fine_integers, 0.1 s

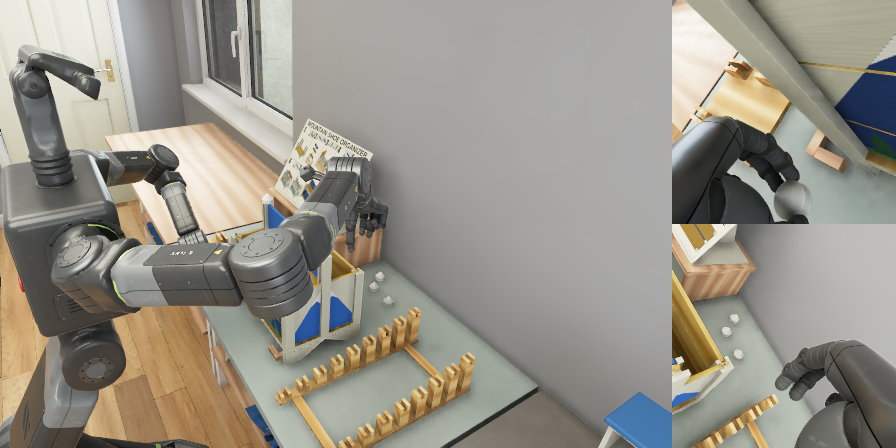R 534 -223 1182, 0 0 -100, 87 50 0, 60, tips 15 9 124, 24 84 125, 6 84 125, -10 40 66, -22 39 59. L 331 235 846, 0 0 -100, -51 -86 0, 25, tips 15 -26 124, 24 -66 125, 6 -66 125, -10 -42 56, -22 -42 51. Base. Camera -2 -944 1719, 48 73 -49, 85 -53 4
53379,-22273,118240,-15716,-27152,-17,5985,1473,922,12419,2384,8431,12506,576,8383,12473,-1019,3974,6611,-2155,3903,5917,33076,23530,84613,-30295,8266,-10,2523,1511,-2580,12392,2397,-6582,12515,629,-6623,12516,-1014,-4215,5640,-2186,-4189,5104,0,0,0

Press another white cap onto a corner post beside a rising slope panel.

53384,-22299,118204,-15719,-27153,-5,5982,1480,931,12421,2382,8449,12506,572,8388,12469,-1035,3977,6550,-2119,3891,5866,33393,22110,90570,-30111,8901,0,1047,1573,-3260,12248,2272,-6193,12438,622,-6251,12411,-1049,-4194,5668,-2145,-4180,5096,-4,-14,0
